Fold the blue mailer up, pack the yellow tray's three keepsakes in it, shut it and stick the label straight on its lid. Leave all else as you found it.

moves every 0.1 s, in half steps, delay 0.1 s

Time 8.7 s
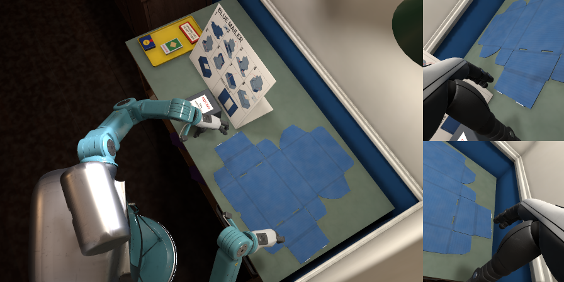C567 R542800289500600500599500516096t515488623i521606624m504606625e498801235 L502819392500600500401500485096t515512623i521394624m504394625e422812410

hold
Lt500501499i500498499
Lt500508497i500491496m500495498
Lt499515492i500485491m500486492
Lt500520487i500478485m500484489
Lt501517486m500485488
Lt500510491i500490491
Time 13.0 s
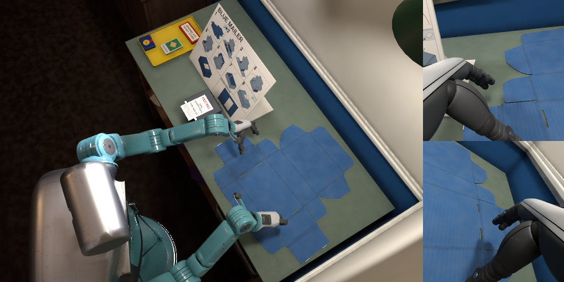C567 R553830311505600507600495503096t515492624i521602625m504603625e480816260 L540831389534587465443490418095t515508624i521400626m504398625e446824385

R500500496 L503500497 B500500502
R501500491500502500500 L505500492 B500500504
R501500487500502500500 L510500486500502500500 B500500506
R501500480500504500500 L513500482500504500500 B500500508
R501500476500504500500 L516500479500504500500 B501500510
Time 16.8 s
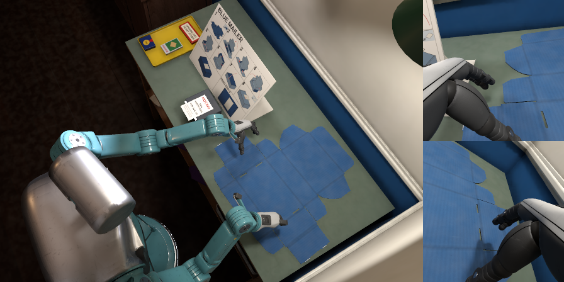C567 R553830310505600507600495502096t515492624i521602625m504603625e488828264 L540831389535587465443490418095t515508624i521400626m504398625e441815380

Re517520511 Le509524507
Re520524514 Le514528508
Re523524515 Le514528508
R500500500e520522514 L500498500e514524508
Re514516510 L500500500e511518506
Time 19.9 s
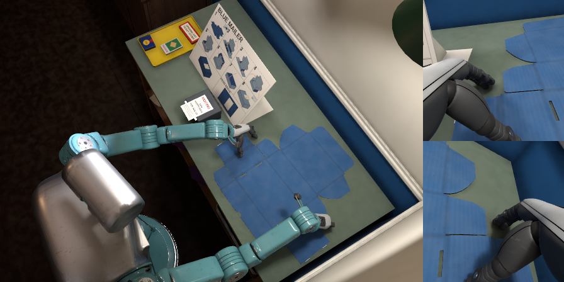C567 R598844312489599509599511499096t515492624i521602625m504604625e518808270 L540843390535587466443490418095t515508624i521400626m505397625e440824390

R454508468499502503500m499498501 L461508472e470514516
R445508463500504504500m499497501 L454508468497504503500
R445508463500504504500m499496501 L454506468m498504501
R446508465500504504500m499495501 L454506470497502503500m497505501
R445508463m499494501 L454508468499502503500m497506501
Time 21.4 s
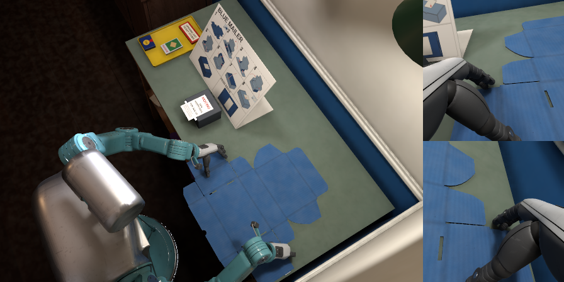C567 R559844286491599510599509492095t515492624i521602625m504602625e495837244 L507843368534587464438492422095t515509624i521400626m504398625e417836393

R492508495m500496501 L493508494
hold
L497508497
hold
R495504504m499497501 L502506499495500504500
R489482528505500507500m499497502 L520488512490500502500
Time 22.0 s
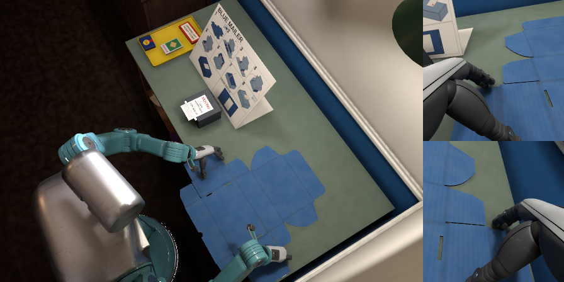C567 R557844284491599510599510492095t515492624i521602625m504602625e494838243 L504843366534587464437492422096t515509624i521400626m504397626e416837392

R478460555512498508500 L538472522483500500500m498506500
R463458570520494507500m501500500e509496546 L543474529474498495500m500501499
R444472573527490509500m501502499 L537488524469496491500m501496499
R433482573531488509500m501503498e477514530 L535498523469494491500m502495499
R435486570531488509500m500502499e482510505 L535500523469494491500
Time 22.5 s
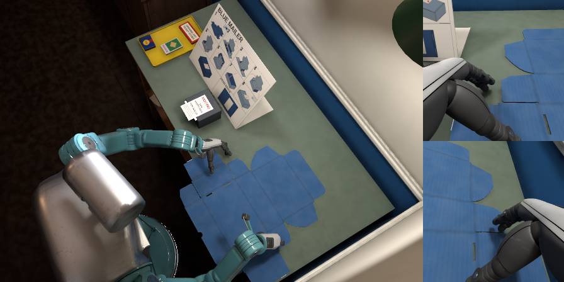C567 R548837299484596523599517498095t515492624i521602625m504600626e495838252 L513839371536578449438480424093t515509624i521400626m503401626e419836393

R437490560531488509500e482510492 L534498521468494489500m501498500
R441492546532488511500e475514486 L533498519468494489500
R445496530534488511500e467518476 L534500521468492489500
R450500515534488511500e462520461 L534502521468492489500
R451502506534486511500e457520454 L535500519469494491500
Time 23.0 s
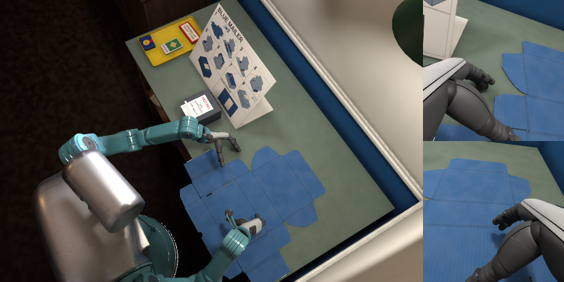C567 R531833314472584547596524515096t515491624i521602625m504602625e489841250 L522838376546556431439464429095t515509624i521400626m504397625e420836390

R454502503534486511500e448520464 L535500519469494491500
R454504503532488511500 L535500519468494489500
R454506503531488509500 L531500518470494490500
R454504503533488509500e437514469 L520500512481496494500
R453504501534486511500e443506458
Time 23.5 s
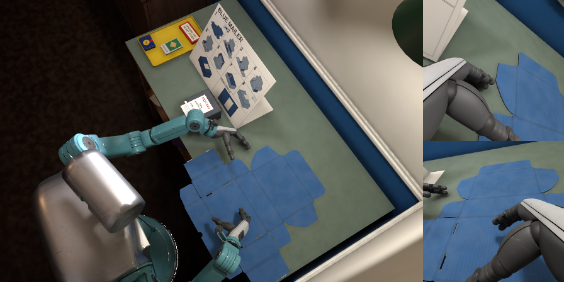C567 R517833316458563566591525534096t515491624i521602625m504602625e474847242 L532837381554529421439449439095t515509624i521400626m504397625e424836387

R453504501532486511500e441504465
R458506501530488510500e446502469
R473504502519494506500e467500481
hold
hold
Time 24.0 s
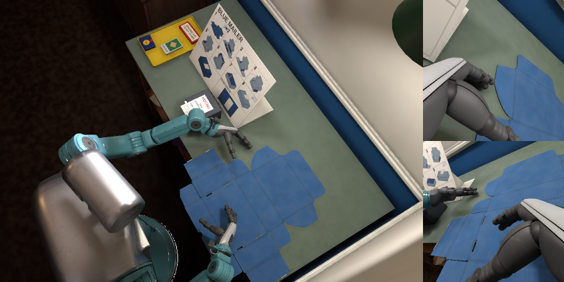C567 R506833317447540575585521549096t515491624i521602625m504602625e460848233 L533836381555526421439448441095t515509624i521400626m504397625e424836387

hold
hold
L505500502 B498500500
L508500505 B495499500
L512500508 B492499500
L516500509 B491499501
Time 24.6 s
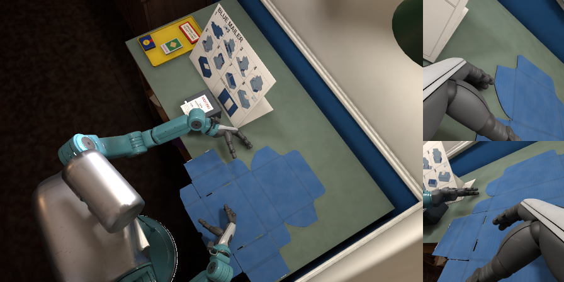C567 R505833316447540575585521549096t515491624i521602625m504602625e459848232 L533836381555526421439448440095t515509624i521400626m504397625e424836386

L520500512 B489499501
L523500515 B488498500
L523498515 B486498500
L525500516 B485498501
L526500518 B485498501
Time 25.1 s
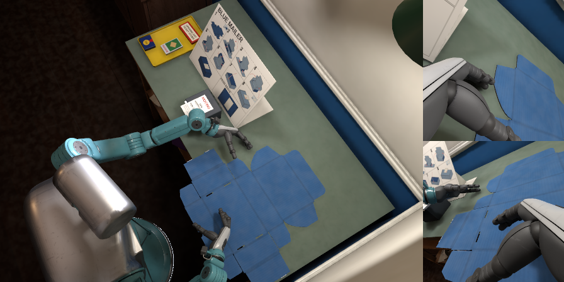C567 R500833312447540575585521549096t515491624i521602625m504602625e454848229 L533836381555526421439448441095t515509624i521400626m504397625e424833384

L525500516 B486499501
L525500516 B486499500
L523500515 B487498500
L520500512 B488498501
L519502510 B490499501
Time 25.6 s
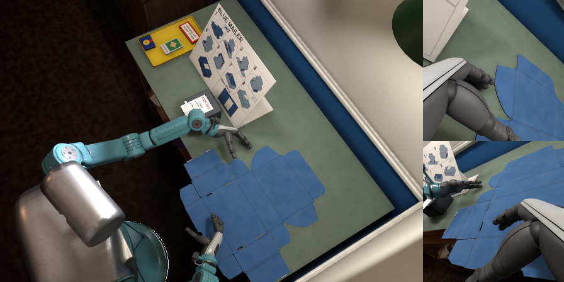C567 R493833308447540575584521549096t515491624i521602625m504602625e448848224 L533836381555526421439448440095t515509624i521400626m504397625e424827380

L515500511 B492499500
L510500509 B494499500
L508500503 B496499500
hold
hold
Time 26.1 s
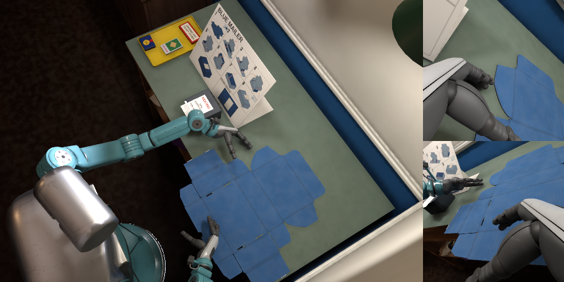C567 R490833305447540574584521549096t515491624i521602625m504602625e444848222 L533836381555526421439448440095t515509624i521400626m504397625e424824378

hold
R482522498 L499500503
R469540497e454496475 L495498504e494498511
R476536499e469492469 L495498504
R491526499e490492474
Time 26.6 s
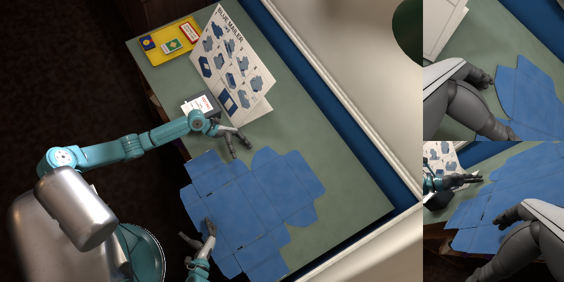C567 R487838305447540574584521549096t515491624i521602625m504602625e439848219 L533836381555526421439448440095t515509624i521400626m504397625e423824379

R500524500e494496485
R500526500
R500526500
R500526500 L502500495
R500520500m499501500 L516500475499500498500e504498499
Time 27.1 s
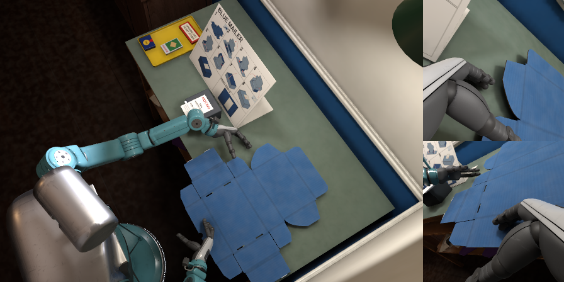C567 R486845305447540574584521549096t515491624i521602625m505602625e437847215 L533836381555526421439448440095t515509624i521400626m504397625e423824380

R500514500 L529502453496500495500e507496497
L534502442494498496500e513498484
R500502500 L533502440494498496500
R500502500 L533502440496498495500
R500500500 L532502443496498495500
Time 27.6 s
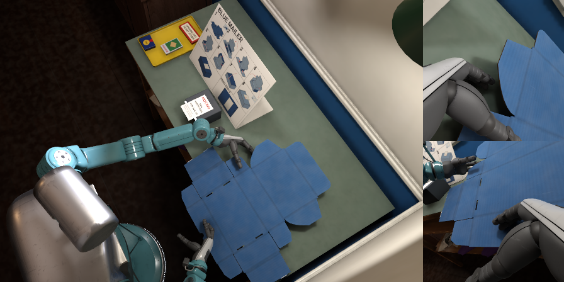C567 R486848305447540574584521550096t515491624i521602625m504603625e435847215 L539836370557522421438448441095t515509624i521400626m504397625e426823376

R500486500 L519500465
R500472500 L506500489
R500454500 L500500500
R506446504502500499500 Li500498499
R532464522507502495500 Li500497499
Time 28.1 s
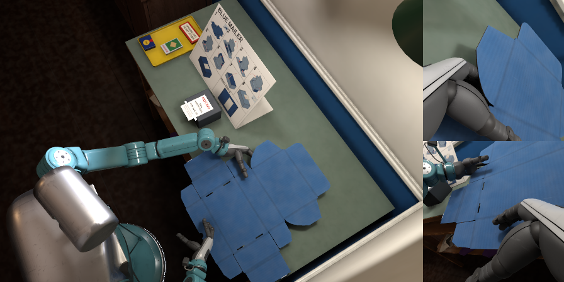C567 R486842305447540575584521549096t515491624i521602625m504603625e438847215 L544837362558519421437448442096t515509624i521400626m504397625e429823371

R561488541512504491500
R572500549513506489500e538510554
R575504551513506489500e539506551 Li501496499
R573506551513506489500e550496530
R568514549512506491500e550494524
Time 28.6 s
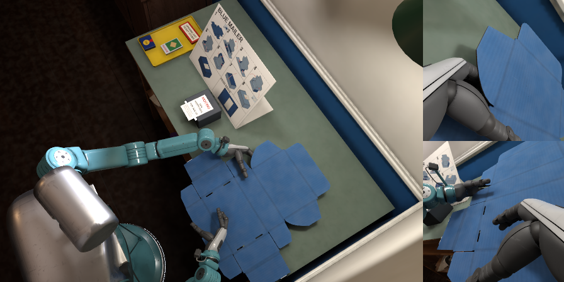C567 R501838315452537580587510548096t515491624i521602625m504603625e449848226 L544837362558519421437448442096t515509624i521398625m504397625e429823371

R550528536
R531538525
R515542511 Li500501500
R503546503 Li500502500
R498538501m497506500 Li500502500
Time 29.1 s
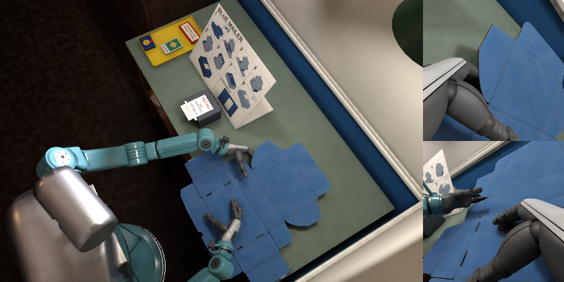C567 R513843324456534583589503546093t515491624i521602625m507598625e457848231 L544837362558519421437448442096t515509624i521395625m504397625e429823371

Li500502500
R496522501495500504500m493507500
Rm492508500 Li500502501
Rm491509500
Rm490509500 L503496501i501502501
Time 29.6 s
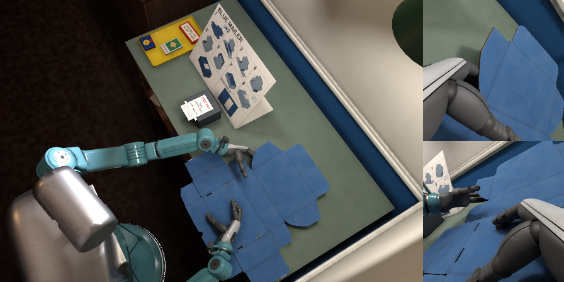C567 R513846324457533584589499545094t515491624i522602625m511598625e455848231 L544837362558519421437448442096t515509624i521397624m504397625e429823371

R499520503m489510500 L499484503506514498500i501502501
Rm488510500 L493470503511528496500
Rm487510500 L484460504514532492500
Rm486509499 L477460502514534492500i501503501
Rm486508499 L473464497514534492500
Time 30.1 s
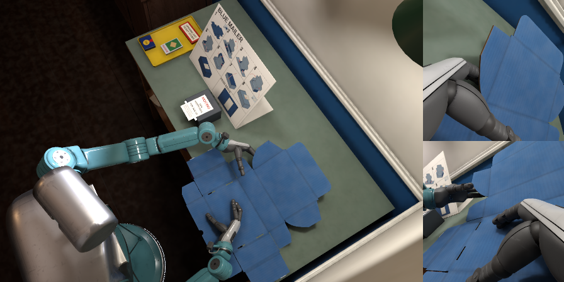C567 R513845324458533584589499545096t515491624i522603625m510602625e455848231 L541831362545523414427454450096t515509624i521396625m504397625e431819375

Rm486507499 L473466495514534491500i501504501
Rm485507499 L470470494513536489500
L467474493513536489500
Rm484506499 L465480492511534489500i501504501
L462484491510534488500
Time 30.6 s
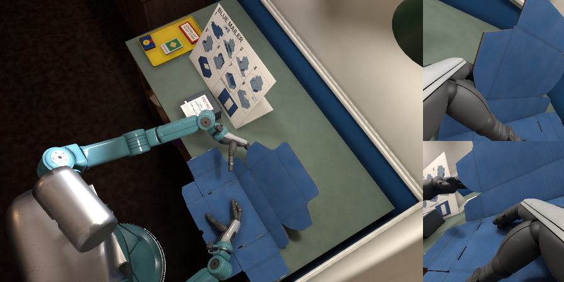C567 R513845324458533584589498545096t515491624i521603625m508603625e455848231 L532822361519531407410466471096t515509624i521397625m504397625e432814380

Rm483506498 L462490491508536486500
Rm483506498 L462494491508536486500
Rm482505498 L464498490506534489500i500505502
L464502490506534489500
Rm482505498 L464508490505536490500i500505501
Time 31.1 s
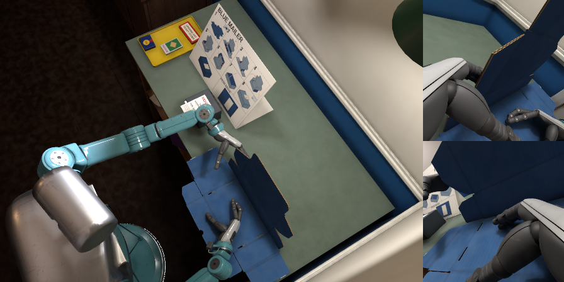C567 R512845324458532585589498546096t515491624i521602625m506603625e455848231 L520819358494538408402480498096t515509624i522397625m504397625e432811382

L466512489505536492500
Rm483505499 L468516489506534493500
L470518490506532493500i499499500
L470522490503524492500i499497499
L472524489503516492500i499497499
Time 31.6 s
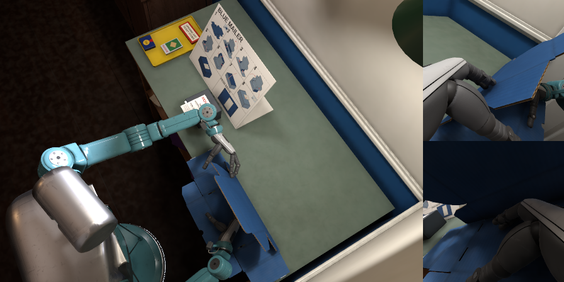C567 R512844324458532585589497546096t515491624i521602625m504603625e455848231 L509822355469544416405488528094t515509624i522403627m504397625e434808382

Rm483505498 L474528488504508494500i499496499m500501500
L480526486505502496500
L486520490503500497500m499503500
L492514495i501498499
L499508498m499504501
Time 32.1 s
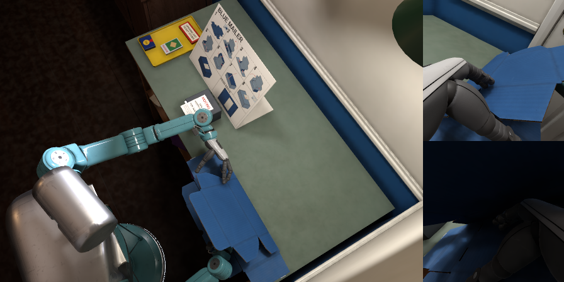C567 R512844324458532585589497546096t515491624i521602625m504603625e455848231 L502828352467549420406493534096t515509624i520399626m505395625e429816382

L507502502
Rm483504499 L518490508498500507500i500497499m499505501
L529478515495498510500m499505501
L537472518494494511500
L539474519495486510500
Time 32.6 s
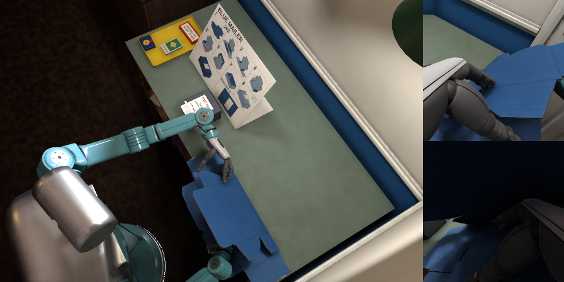C567 R512844324458532585589497546096t515491624i521602625m504603625e455848231 L505825354466547419406491534094t515509624i521401626m504398625e432812382

L538480515495476510500m499502500
L537486512495468508500
L538492511495464508500m500501500
L541496512495464510500i500496499m501498500
Rm484505498 L543502511494464513500
